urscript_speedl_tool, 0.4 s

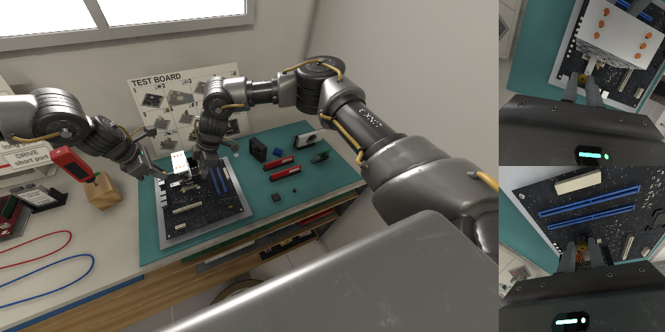R -166 509 390, -32 94 -12, 37 0 -93, 24. L -287 473 356, 28 94 19, 53 1 -85, 16. Base. Head -20 51. Camera 571, 0 77 64, 100 0 0

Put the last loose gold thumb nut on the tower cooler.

speedl(in_tool([0.000, 0.000, 0.000, 0.00, 0.00, 0.00]), a=5) # right
rq_move(199) # right
speedl(in_tool([0.001, 0.029, 0.050, -0.09, 0.00, 0.27]), a=5) # left
rq_move(232) # left
set_base([0.000, 0.000, 0.000])
set_head([0.00, 0.00])
